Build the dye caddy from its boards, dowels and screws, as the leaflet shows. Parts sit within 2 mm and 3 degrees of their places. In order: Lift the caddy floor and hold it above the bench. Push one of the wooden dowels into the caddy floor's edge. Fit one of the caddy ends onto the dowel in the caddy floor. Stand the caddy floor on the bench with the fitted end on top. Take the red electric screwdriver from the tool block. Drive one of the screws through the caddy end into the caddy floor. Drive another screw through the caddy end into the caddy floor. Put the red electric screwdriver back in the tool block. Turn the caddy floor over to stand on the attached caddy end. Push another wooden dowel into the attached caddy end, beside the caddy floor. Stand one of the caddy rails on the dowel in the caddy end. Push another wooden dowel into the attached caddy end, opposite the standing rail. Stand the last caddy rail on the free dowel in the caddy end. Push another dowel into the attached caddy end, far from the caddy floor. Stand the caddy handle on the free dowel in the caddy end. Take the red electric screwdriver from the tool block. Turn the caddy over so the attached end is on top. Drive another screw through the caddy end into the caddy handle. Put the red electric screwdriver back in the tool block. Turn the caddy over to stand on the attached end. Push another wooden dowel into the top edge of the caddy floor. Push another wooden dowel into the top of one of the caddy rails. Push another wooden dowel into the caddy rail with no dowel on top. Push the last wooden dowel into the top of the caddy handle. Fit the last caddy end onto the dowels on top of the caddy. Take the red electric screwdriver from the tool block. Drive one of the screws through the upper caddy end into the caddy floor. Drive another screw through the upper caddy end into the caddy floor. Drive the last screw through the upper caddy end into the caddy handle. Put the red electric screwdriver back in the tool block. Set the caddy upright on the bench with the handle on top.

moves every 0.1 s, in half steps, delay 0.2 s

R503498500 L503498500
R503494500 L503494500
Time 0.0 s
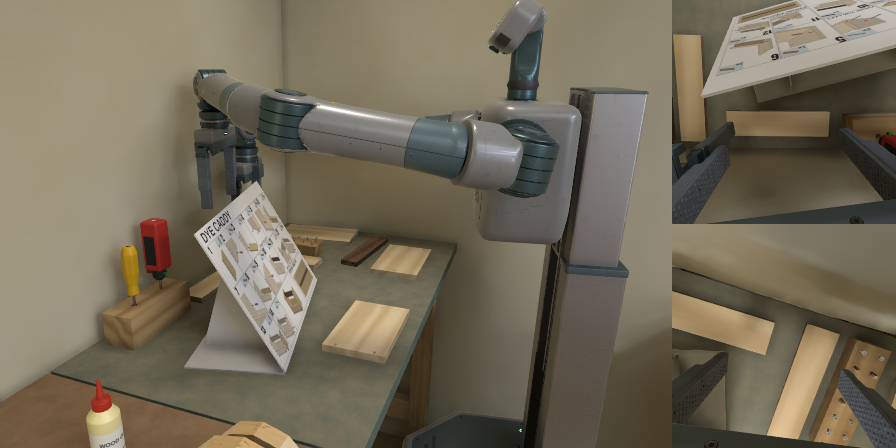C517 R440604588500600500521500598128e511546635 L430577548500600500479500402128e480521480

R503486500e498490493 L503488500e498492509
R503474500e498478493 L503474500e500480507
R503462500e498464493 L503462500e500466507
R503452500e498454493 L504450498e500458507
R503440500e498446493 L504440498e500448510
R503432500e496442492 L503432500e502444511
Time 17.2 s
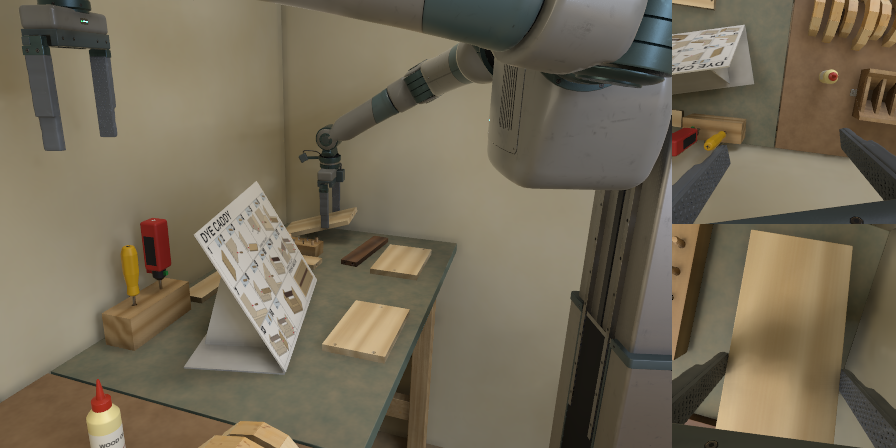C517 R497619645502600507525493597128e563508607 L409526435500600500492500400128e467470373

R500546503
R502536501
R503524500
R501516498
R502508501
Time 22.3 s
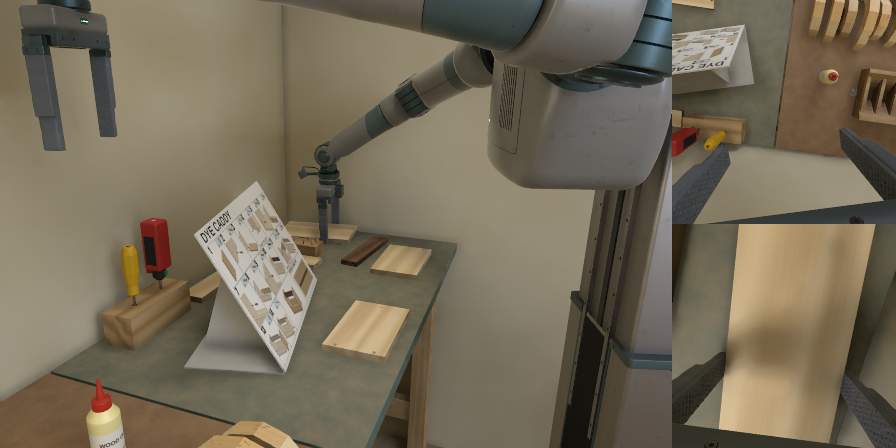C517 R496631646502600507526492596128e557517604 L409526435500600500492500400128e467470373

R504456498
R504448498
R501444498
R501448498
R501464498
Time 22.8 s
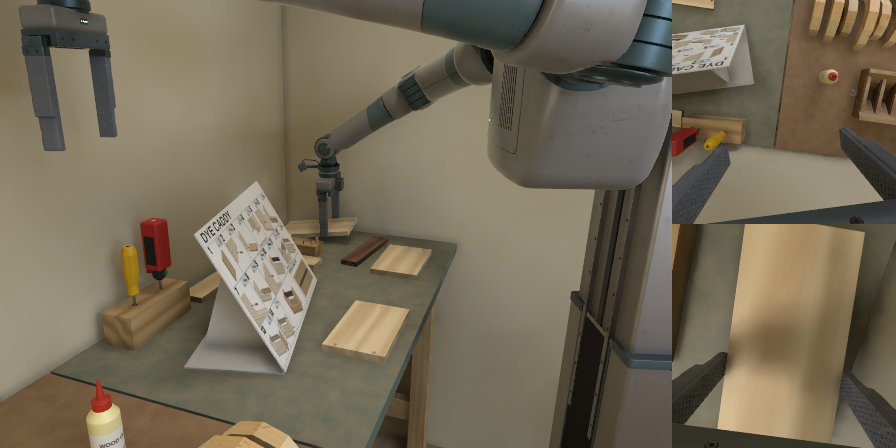C517 R496624645502600507526492596128e559511606 L409526435500600500492500400128e467470372

R502480497
hold
hold
hold
R501508498
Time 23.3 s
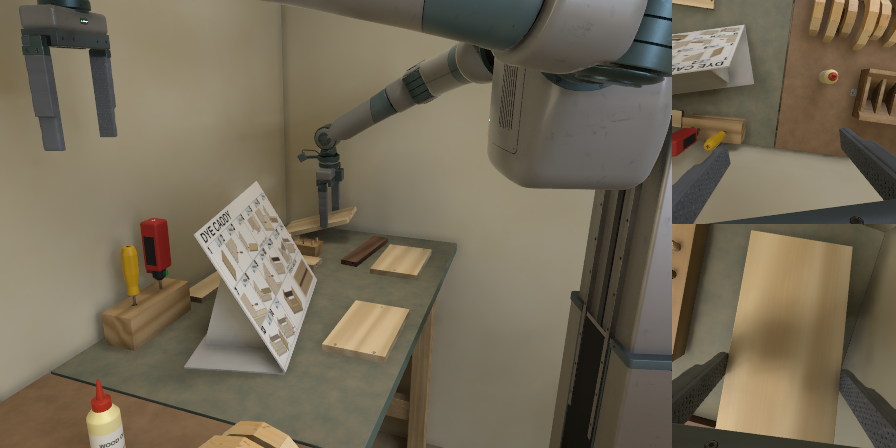C517 R496618646502600507526492596128e562508607 L409526435500600500492500400128e467470372

R500524503
R499542504
R501550506
R500546503
R502536501
R501524498
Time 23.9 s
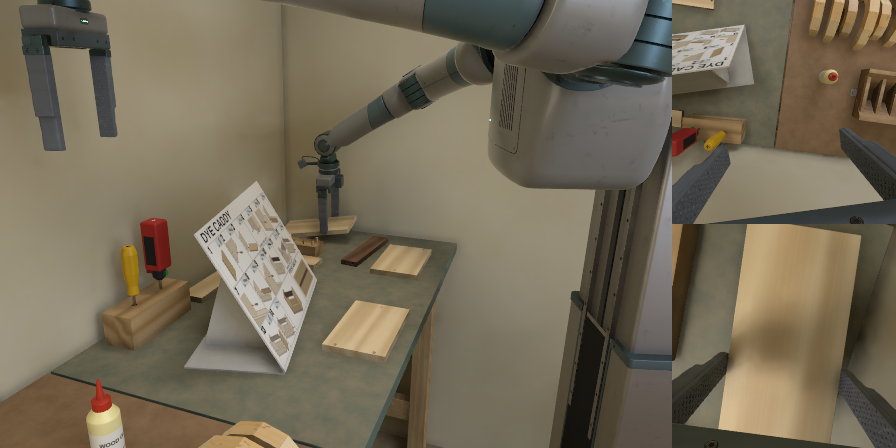C517 R496624646502600507526493596128e558512605 L409526435500600500492500400128e467470373

R503516500
R502508501
R503502502
R504498505
R505498506502498501500
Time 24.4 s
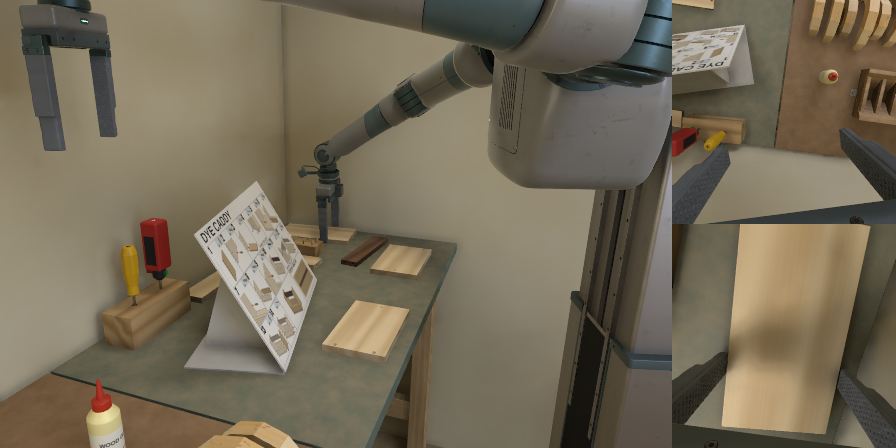C517 R496631647502600507526493596128e556517603 L409526435500600500492500400128e467470372

R505500504499498502500
R503500502496498502500
R503502500493498502500
R503506500493500502500
R503510500492498501500
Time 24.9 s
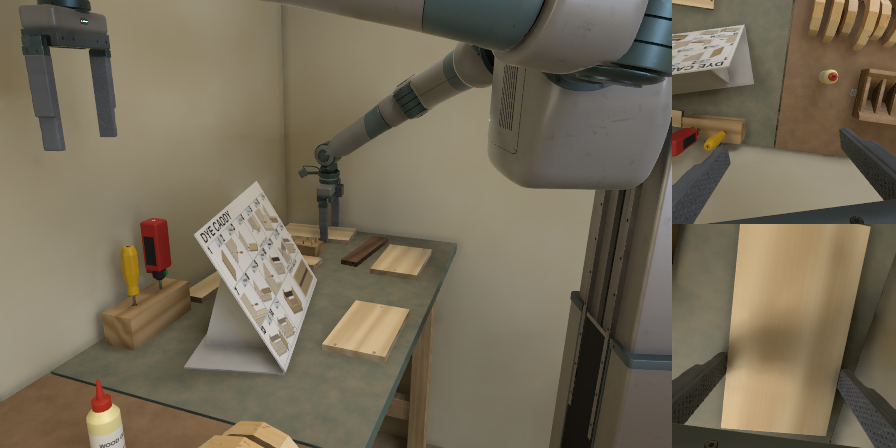C517 R496631648501600506525493597128e555518603 L409526435500600500492500400128e467470373

R503514500492498501500
R502514497
R502516497494500501500
R502516497
hold
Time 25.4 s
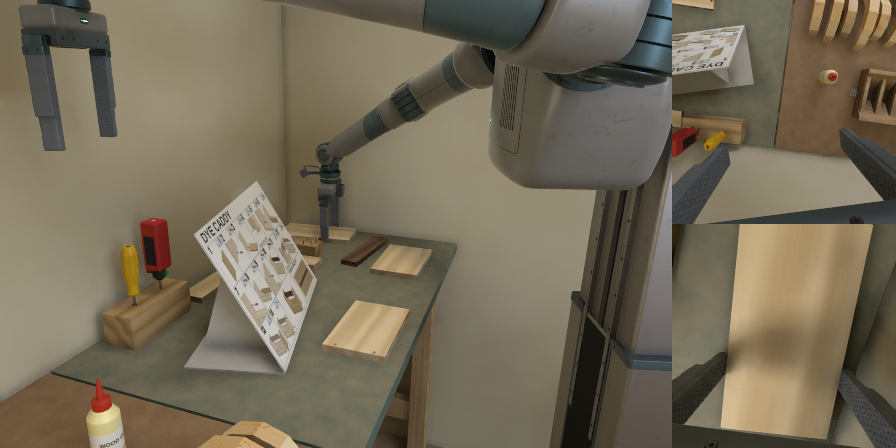C517 R496632649500600503524497597128e553520602 L409526434500600500492500400128e467470373

hold
hold
hold
R502506494500502500500
hold
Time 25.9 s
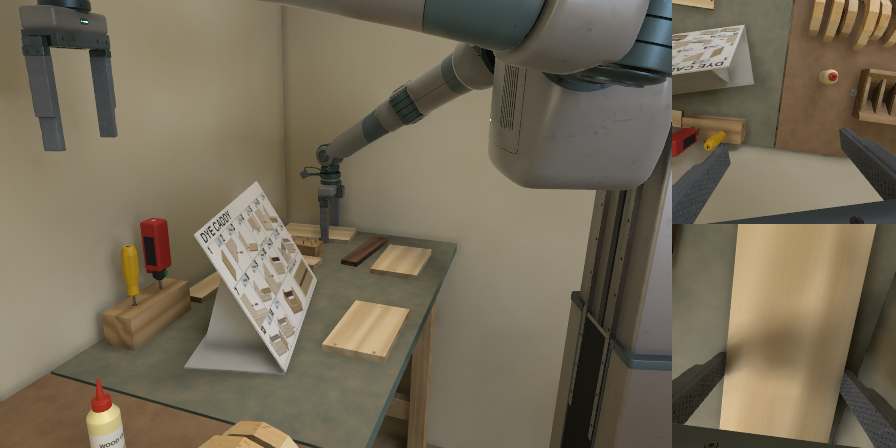C517 R496633649500600501524499597128e552521601 L409526435500600500492500400128e467470373

R502504494500504500500
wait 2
R501502496500500500500
hold
R501502496500496500500
hold
R502502494500494500500
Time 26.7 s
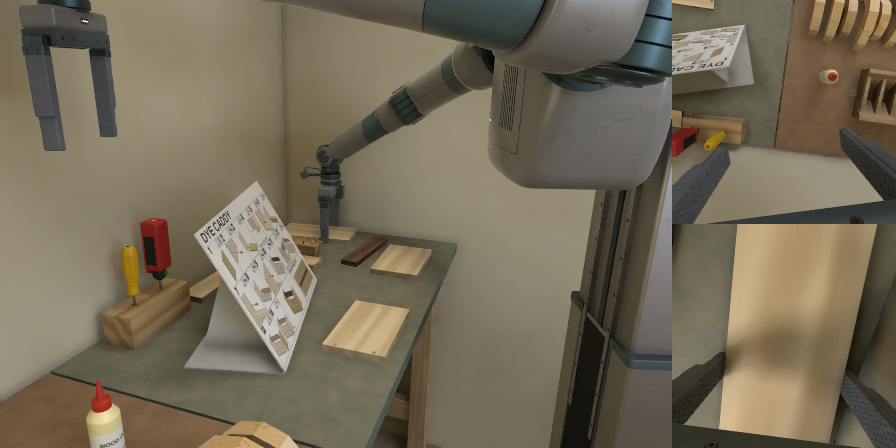C517 R496633649500600500524500597128e552522601 L409526435500600500492500400128e467470373

R502502494500498500500
hold
R502502494500502500500
hold
R502502494500502500500
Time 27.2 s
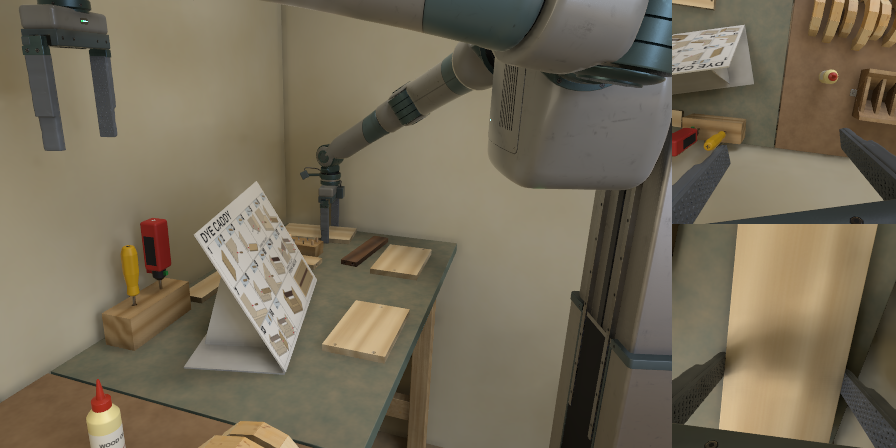C517 R496633649500600500523500597128e552522601 L409526435500600500492500400128e467470373

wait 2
R501494496503502500500
R502486494507502498500
R502484494510502497500
R501484496508500499500
R501486496508500499500
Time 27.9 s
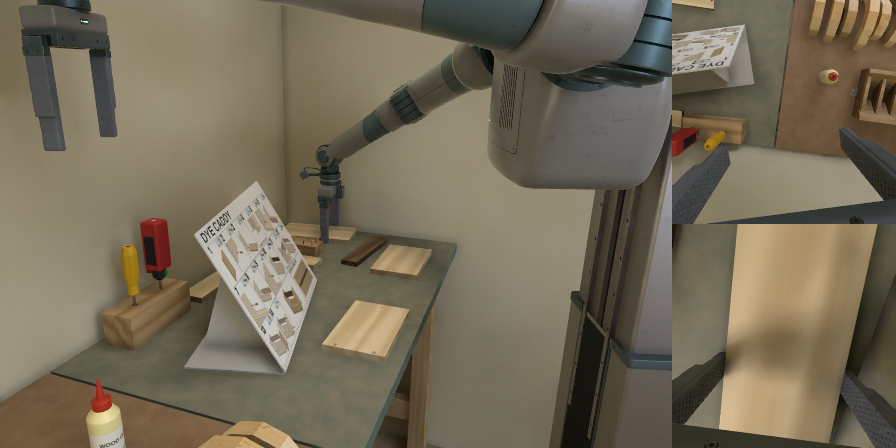C517 R496633649501600502524498597128e553521601 L409526435500600500492500400128e467470373

R501488496507500500500
R500490493506502499500
R500492493
R502494491503502500500
R502494491
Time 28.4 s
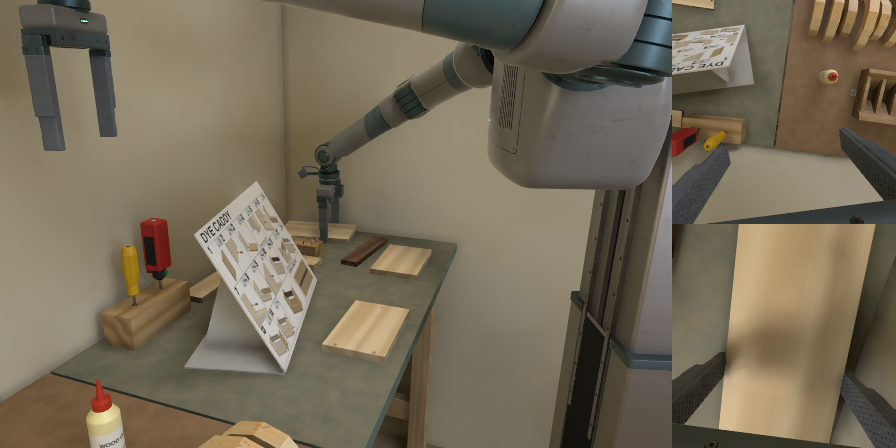C517 R496631648502600507525492597128e555518603 L409526435500600500492500400128e467470372

R502490491
R500482493
R501474496e495486504
R502466497
R502456497
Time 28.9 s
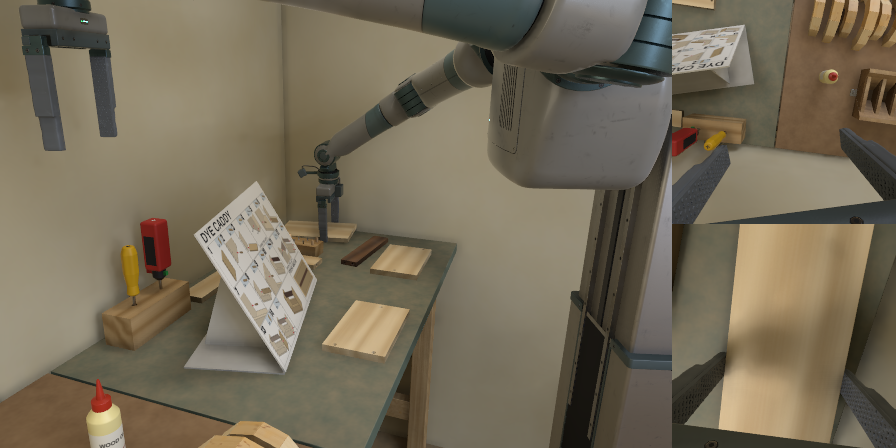C517 R496630647502600508526492596128e556516604 L409526435500600500492500400128e467470372

R502448497
R502446497
R501448498
R501462498
hold
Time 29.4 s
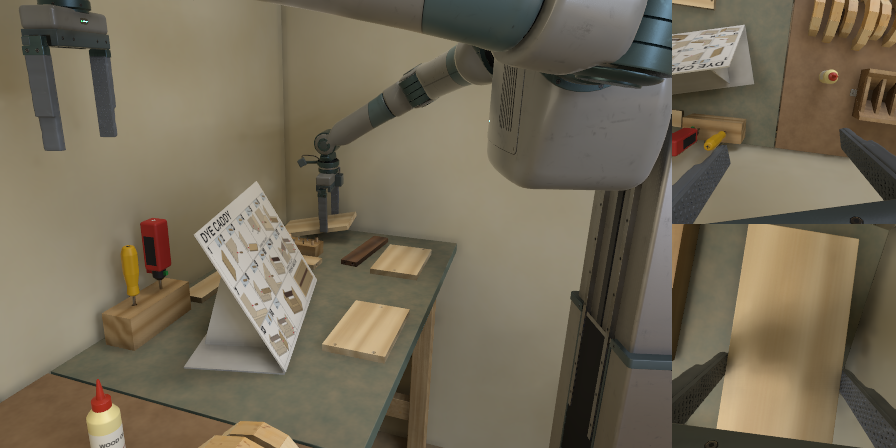C517 R496621647502600508526491596128e560510606 L409526435500600500492500400128e467470372

hold
hold
R502508501
R502524501500500500500
R500542503
R499550504
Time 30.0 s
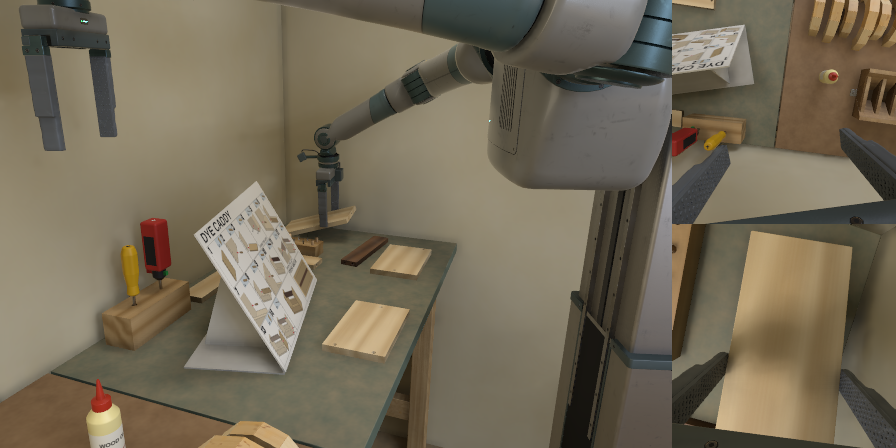C517 R496618647502600508526492596128e561508607 L409526435500600500492500400128e467470373

R499546504
R502538501
R503526500
R504518498
R503512502
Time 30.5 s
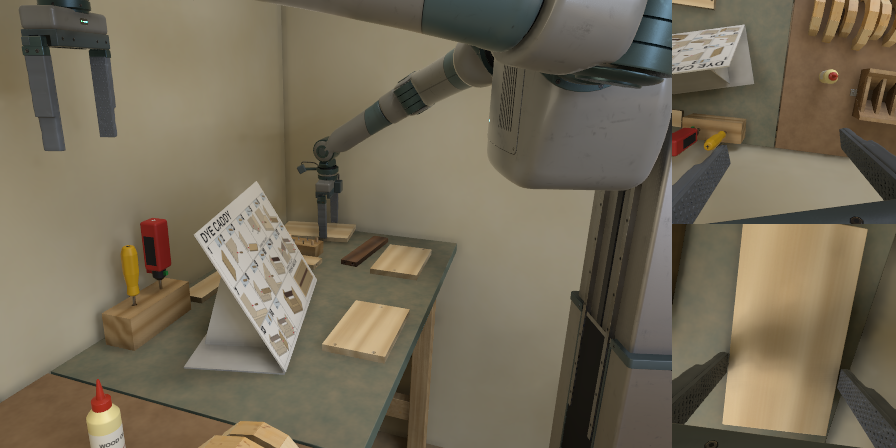C517 R495628648502600508526492596128e556515604 L409526435500600500492500400128e467470373

R502502504
R504498505500500500500
R505498504499498502500
R505498504497498500500
R503500502494498501500
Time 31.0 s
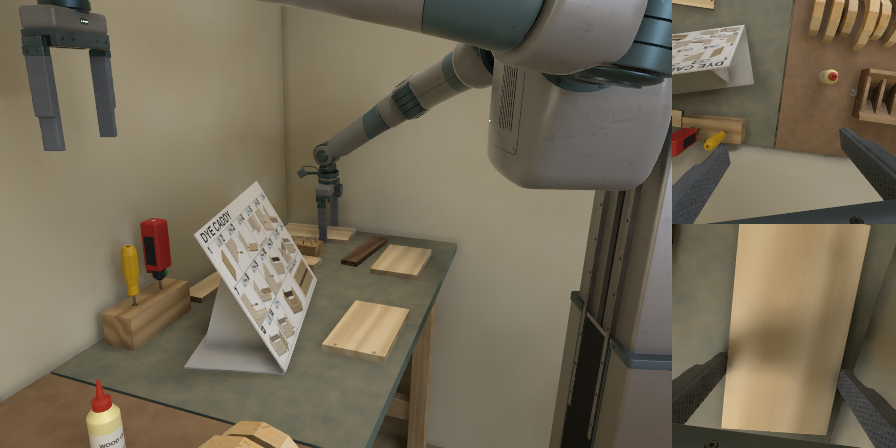C517 R496631649502600508525492596128e554518603 L409526435500600500492500400128e467470373

R503502500493500502500
R501506498493500502500
R501510498493498502500
R501514498492498501500
R502514497492498501500
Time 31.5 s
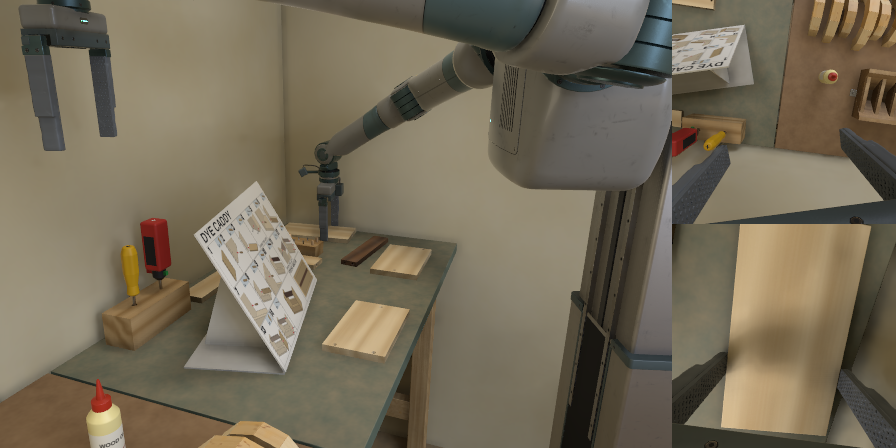C517 R496631650501600505524495597128e553519602 L409526434500600500492500400128e467470373

R502518497493500502500
hold
hold
hold
hold
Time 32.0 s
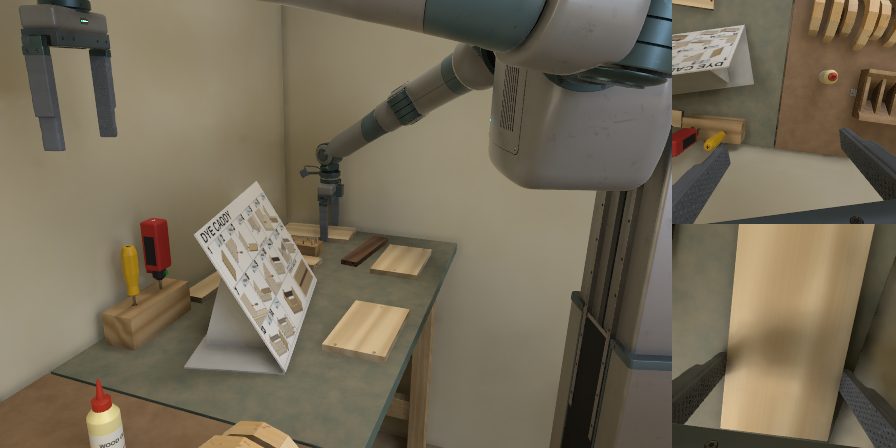C517 R496632650500600501524499597128e551522600 L409526434500600500492500400128e467470373

hold
hold
R502502497500502500500
R502502497500504500500
hold
hold
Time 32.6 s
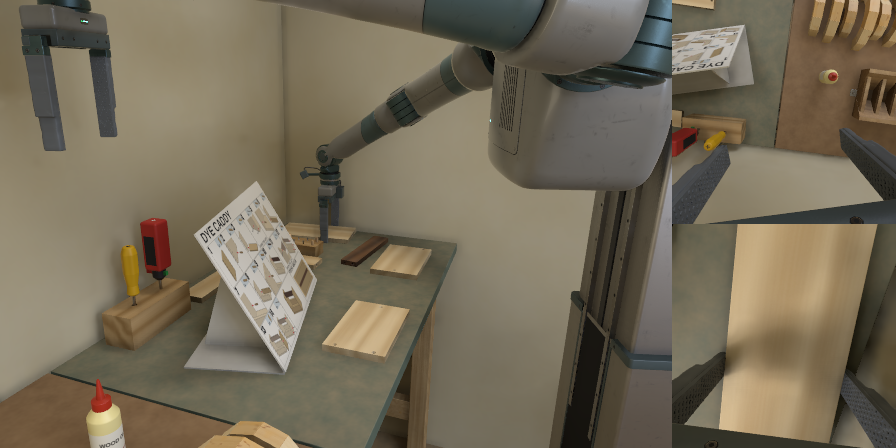C517 R496633650500600500524500597128e551523600 L409526435500600500492500400128e467470373

R501502496500500500500
R501502496500496500500
R501502496500494500500
R502502497500494500500
R502502497500494500500
R502502497500496500500
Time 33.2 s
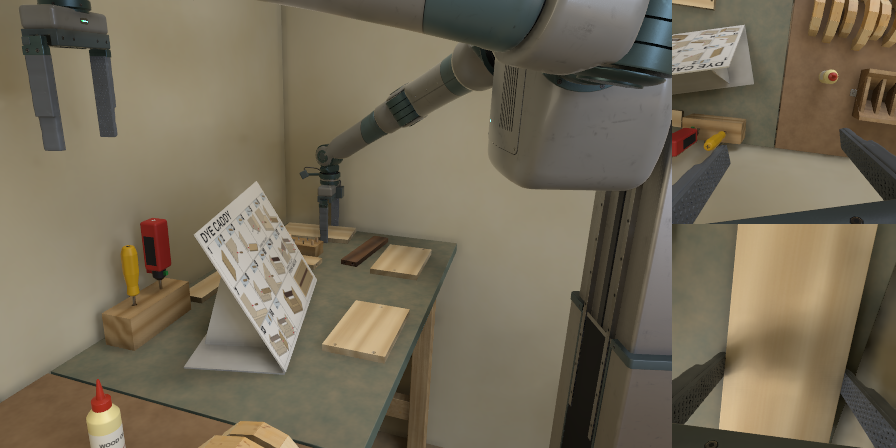C517 R496633650500600500524500597128e550523600 L409526435500600500492500400128e467470373

R502502497500500500500
hold
R504502495500502500500
R504502495500502500500
hold
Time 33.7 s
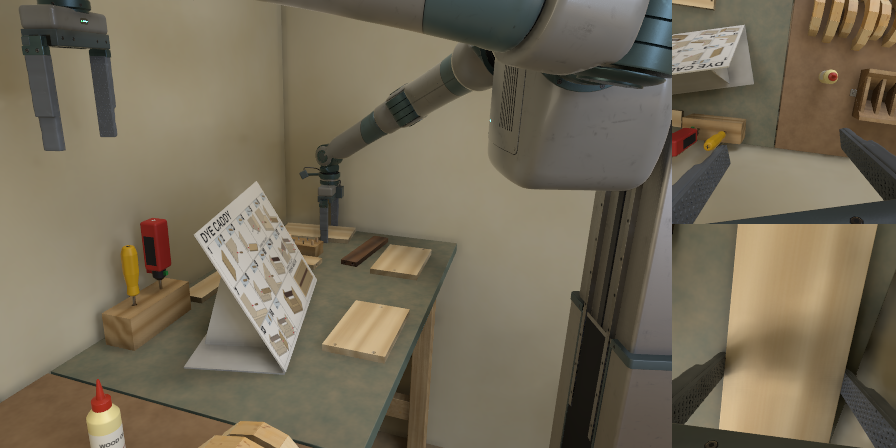C517 R496633650500600500523500597128e550523600 L409526435500600500492500400128e467470373

hold
R502494497503502500500
R504486495506502499500
R502484494508500499500
R502482494508500499500
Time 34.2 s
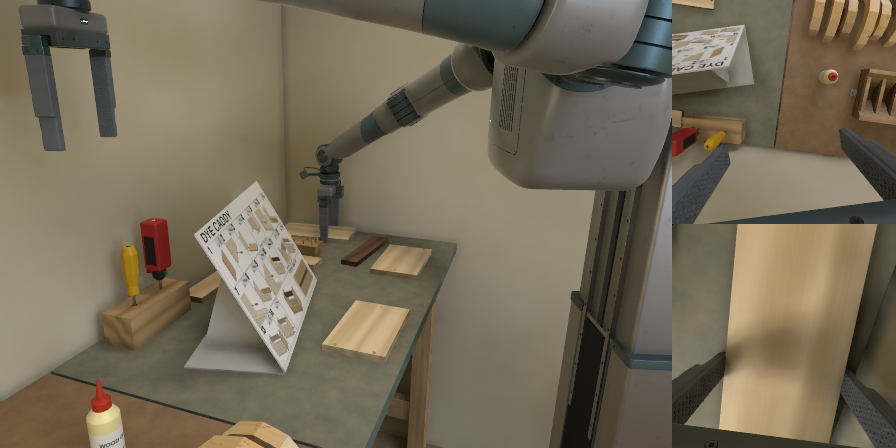C517 R496633650500600501524499597128e551523600 L409526435500600500492500400128e467470373

R502486494508500499500
R501488496507502498500
R501492496506502499500
R500494493503502500500
R502494491503502500500e490496500
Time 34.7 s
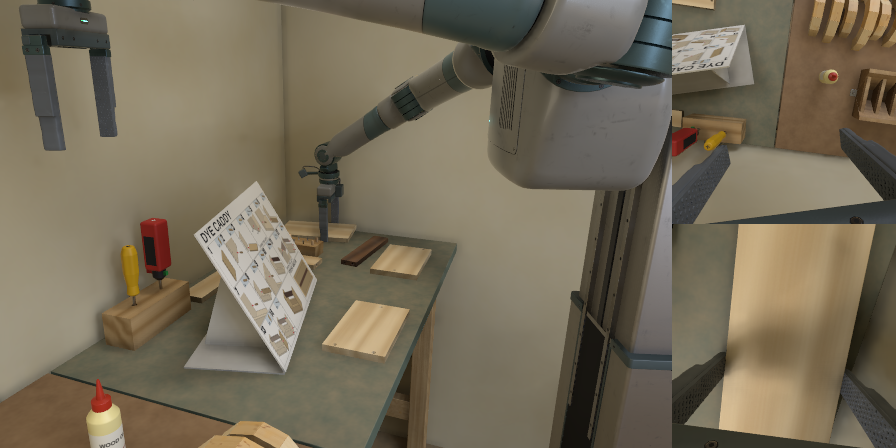C517 R496631650502600506525493597128e554519602 L409526435500600500492500400128e467470372

R500494490
R500488490
R502482494
R502474497
R502466497
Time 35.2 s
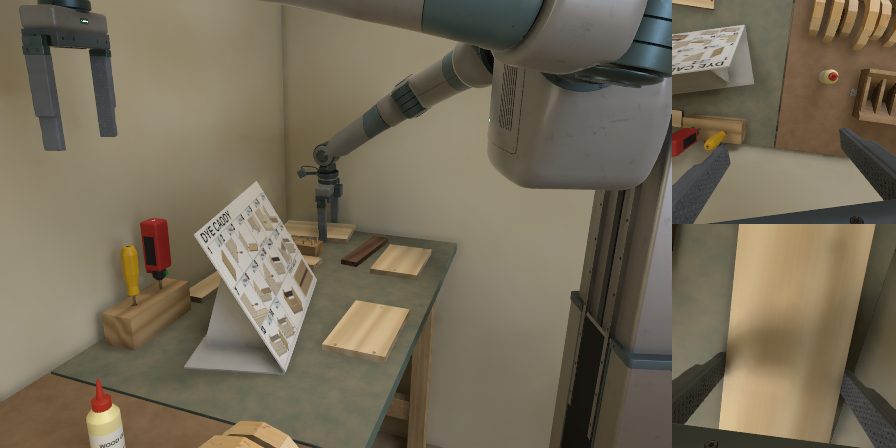C517 R495631648502600508526492596128e554517603 L409526435500600500492500400128e467470372

R502456497
R502448497
R501444498
R502446497
R501462498
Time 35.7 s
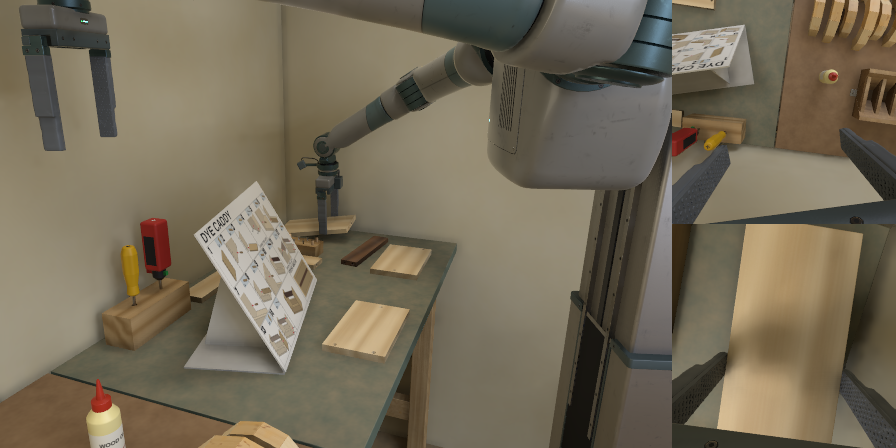C517 R496623648502600508526492596128e557512605 L409526435500600500492500400128e467470372

R504480498
hold
hold
R504510498497500500500
R507524498494500501500
R508542499493500502500
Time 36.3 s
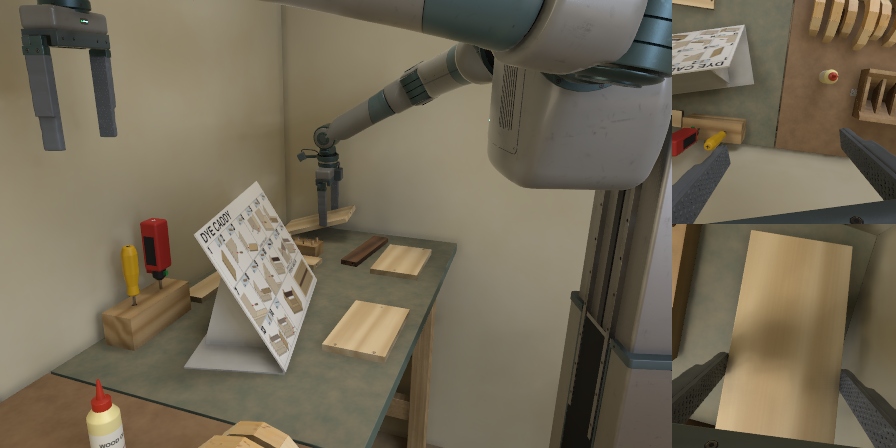C517 R496618648502600508526492596128e560509606 L409526435500600500492500400128e467470373

R508550499492500504500
R510550500492500504500
R510546500493500502500
R510536500
R508526499
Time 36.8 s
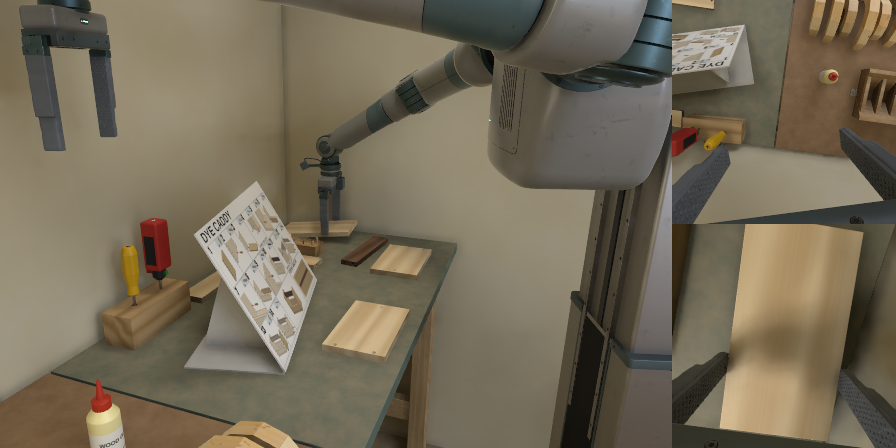C517 R497627648500600502526498597128e557515604 L409526435500600500492500400128e467470373

R507516498
hold
hold
hold
hold
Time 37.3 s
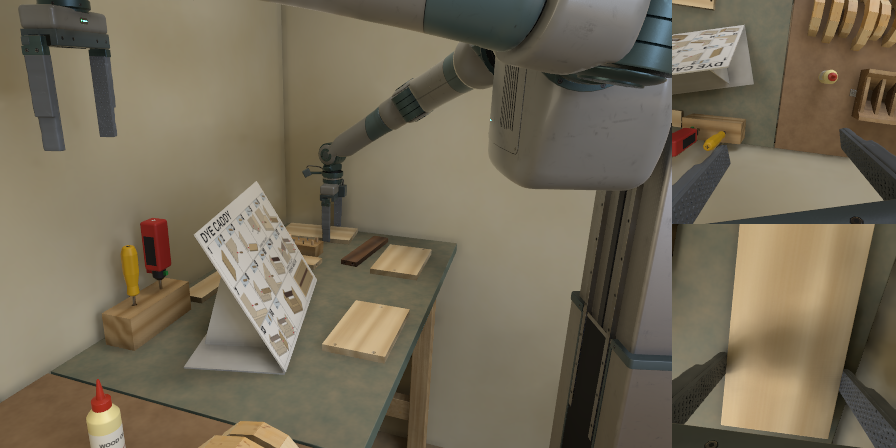C517 R498632649499600500526500597128e554520602 L409526434500600500492500400128e467470373

R504500498501500498460 L507488500502498501500
R504498498500500500490 L514476505506496502500
R504498498500502500490 L530464517514490505500
R504496498500502500490 L549458532523486510460
R504488498 L579454554533478512460
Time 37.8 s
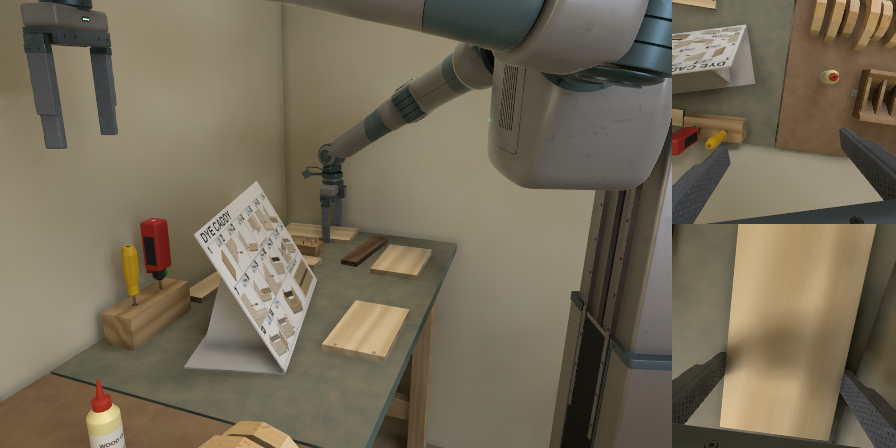C517 R498633649500600500526500597128e554520602 L410524435500600501493501400128e467469372

R502476497 L609452571540474513460e518502416
R502456497 L631452585544472511460e518502426
R500436497 L641454588546472509463
R500404493e529438524 L645460591547474508500
R498376486499496502500 L645466591548474506500
